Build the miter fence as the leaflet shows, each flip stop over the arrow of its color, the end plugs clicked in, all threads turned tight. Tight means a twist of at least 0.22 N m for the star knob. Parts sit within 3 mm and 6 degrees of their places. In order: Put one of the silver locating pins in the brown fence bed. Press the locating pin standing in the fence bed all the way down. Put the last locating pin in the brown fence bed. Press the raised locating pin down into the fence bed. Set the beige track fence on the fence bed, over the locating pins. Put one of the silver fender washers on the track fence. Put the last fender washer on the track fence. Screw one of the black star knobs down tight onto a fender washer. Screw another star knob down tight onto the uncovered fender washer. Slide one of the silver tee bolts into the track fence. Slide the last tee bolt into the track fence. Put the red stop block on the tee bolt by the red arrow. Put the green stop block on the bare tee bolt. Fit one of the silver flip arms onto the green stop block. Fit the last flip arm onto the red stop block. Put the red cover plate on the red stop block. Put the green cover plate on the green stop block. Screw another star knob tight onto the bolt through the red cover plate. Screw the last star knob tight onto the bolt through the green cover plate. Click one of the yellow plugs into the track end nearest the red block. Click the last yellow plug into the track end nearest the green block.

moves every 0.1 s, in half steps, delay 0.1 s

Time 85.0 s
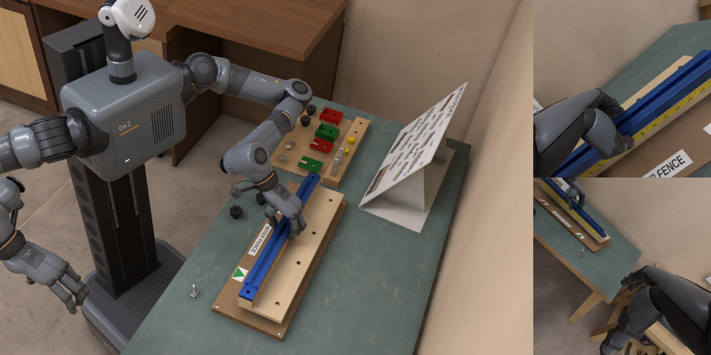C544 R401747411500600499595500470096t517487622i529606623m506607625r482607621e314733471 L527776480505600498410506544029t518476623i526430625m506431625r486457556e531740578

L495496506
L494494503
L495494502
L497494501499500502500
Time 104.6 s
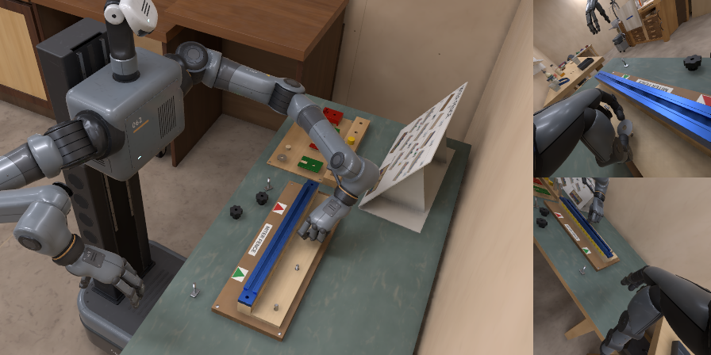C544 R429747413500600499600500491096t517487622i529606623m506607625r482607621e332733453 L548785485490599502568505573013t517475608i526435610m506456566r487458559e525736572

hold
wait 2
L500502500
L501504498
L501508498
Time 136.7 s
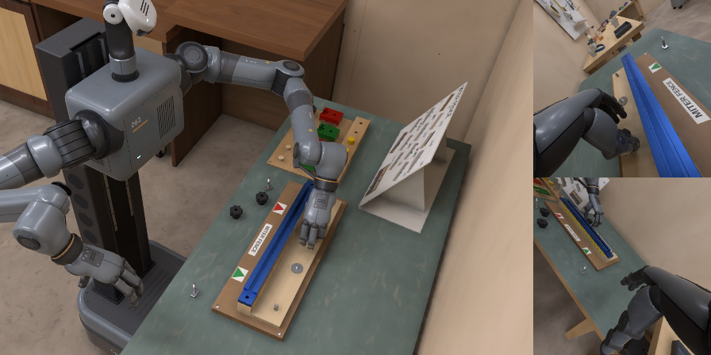C544 R429747413500600499600500491096t517487622i529606623m506607625r482607621e332733453 L547782484500600500519500598046t525485624i526423625m506423624r487460566e526733590

L527502457500492500500t492499500
L502500454500492500500t494495500
R495502497 L476500459500492500500t496491500
L459498474498492499500t500489500
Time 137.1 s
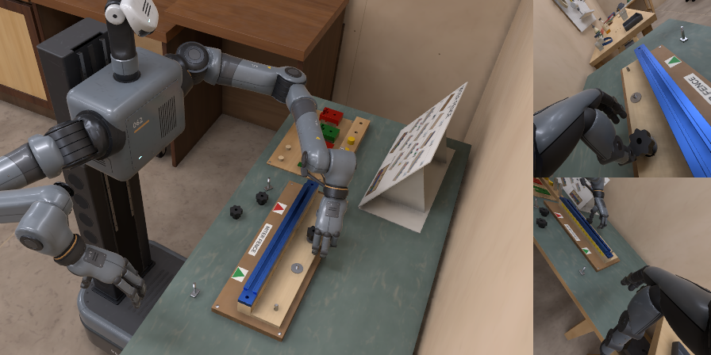C544 R430747412500600499600500491096t517487622i529606623m506607625r482607621e333733453 L552782476500600500512500599053t512492623i526423625m506423624r487460566e526733583

L453500496498492499500t504490500e501496516
L458502521500492500500t509494500
L475502544502490501500t508500500
R503498504 L501504550502490501500t506505501
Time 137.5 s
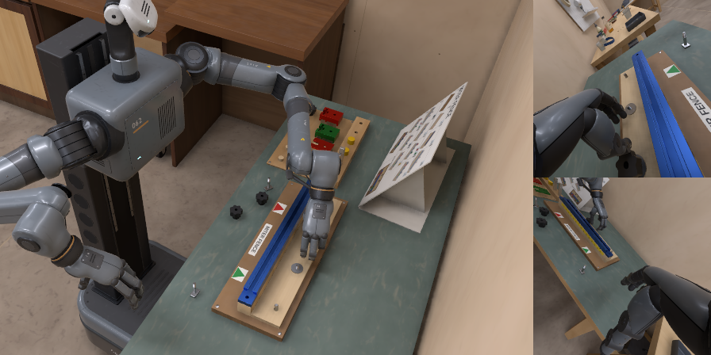C544 R429748412500600499600500491096t517487622i529606623m506607625r482607621e332733453 L543782475500600500507500600035t515474622i526423625m506423624r487460566e527732584

L524504544500490500500t503509501
L545504530500490500500t500511501
R504500500 L554504512500490500500t496511501
L555504490501490498500t490508501
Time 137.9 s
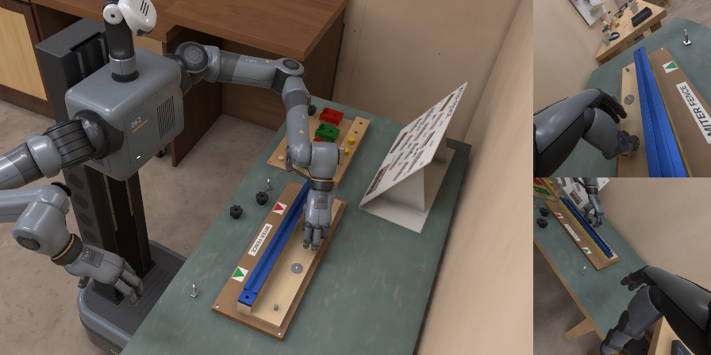C544 R429747413500600499600500491096t517487622i529606623m506607625r482607621e332733453 L547782483500600500499500600044t527483623i526423625m506423624r487460566e526732592

R504500497 L538504466500492500500t489500500
R502502496 L512504455500494500500t493495500
R496502498 L487500455501494498500t496492500
R494500499 L465498468501492498500t500490500
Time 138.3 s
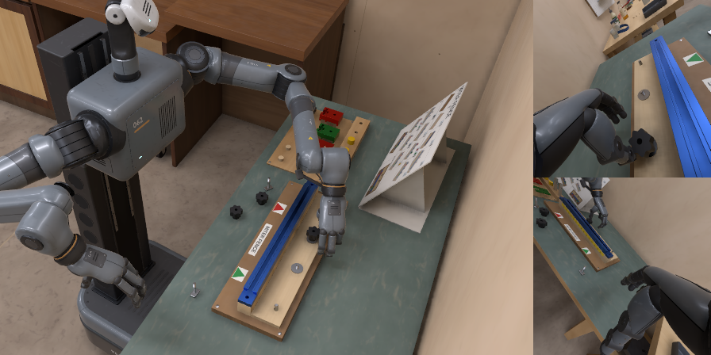C544 R430747412500600499600500491096t517487622i529606623m506607625r482607621e333733453 L554783477500600500492500600053t512492623i526423625m506423624r487460566e526733586

L453498487498490499500t505490500
L452502511499490502500t510493501
L464504531500490500500t510501501
R500498504 L484506530t507506501
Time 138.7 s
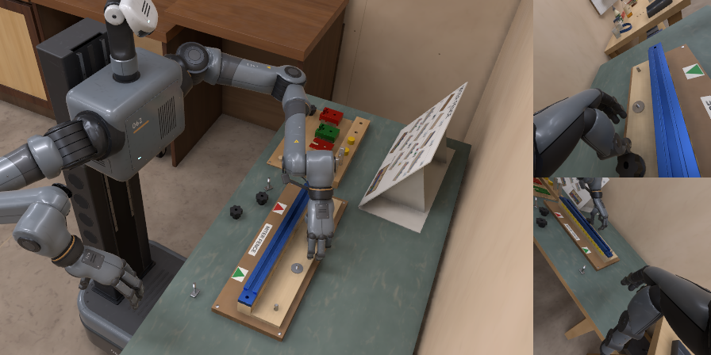C544 R429748412500600499600500491096t517487622i529606623m506607625r482607621e332733453 L545782475500600500486500599036t515475623i526423625m506423624r487460566e526734585

L498504517t504508501
R504500500 Lt501507501
L502502501t499507500
Lt498505500
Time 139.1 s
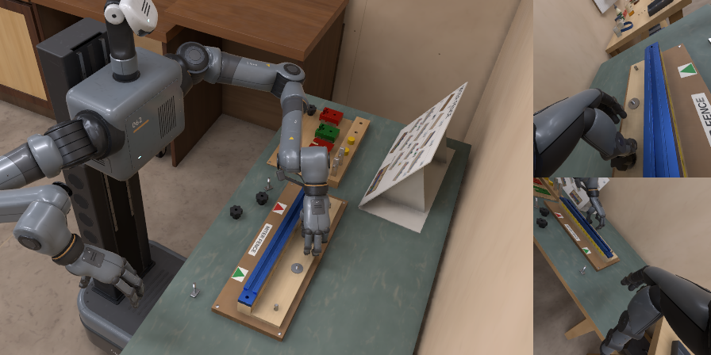C544 R429747412500600499600500491096t517487622i529606623m506607625r482607621e332733453 L544783478500600500485500599043t521482624i526423625m506423624r487460566e526734589

Lt497504500
L505500512500498500500t497502500e501494507
L515502528500494500500t496501500e499490524
L527500534500492500500
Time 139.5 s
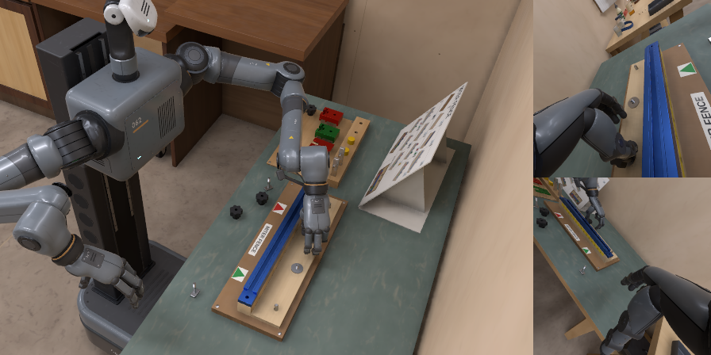C544 R429747412500600499600500491096t517487622i529606623m506607625r482607621e332733453 L544783479500600500483500599045t520484624i526423625m506423624r487460566e526734590

L543500527500492500500t494501500
L551500506500492500500t494499499
L546500481500492500500t494496499
L526500462500492500500t497495499
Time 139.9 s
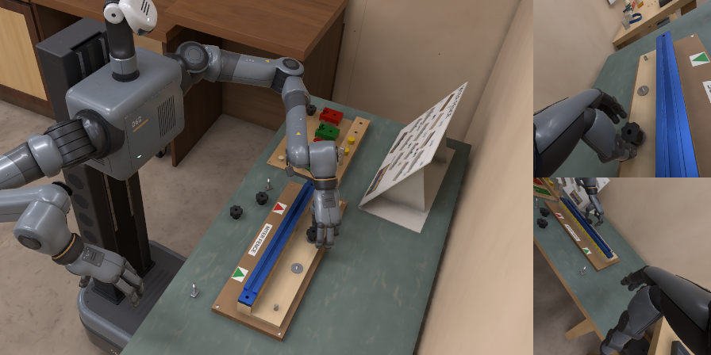C544 R429747413500600499600500491096t517487622i529606623m506607625r482607621e332733453 L553783484500600500477500597048t515488624i526423625m506423624r487460566e526732593

L503500454500492500500
R496500500 L482498461500490500500t501496500
L465498473500490500500t504496501
L454500492500492500500t507497501
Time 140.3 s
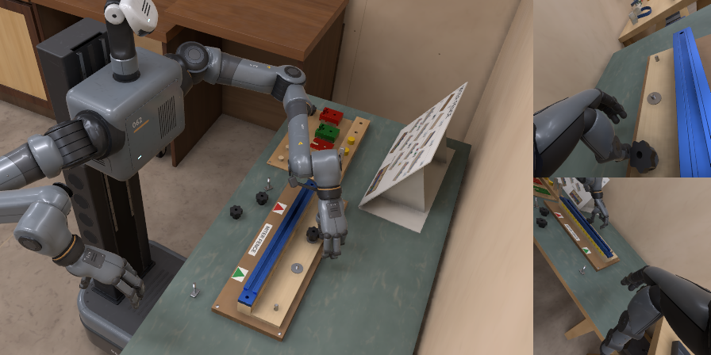C544 R429747412500600499600500491096t517487622i529606623m506607625r482607621e332733453 L554783475500600500470500595042t509482622i526423625m506423624r487460566e526734585

L454502515500490500500t508502501
R499498502 L469504538500488500500t507507501
L494504551500490500500t504510501
L518504548500490500500t501511501
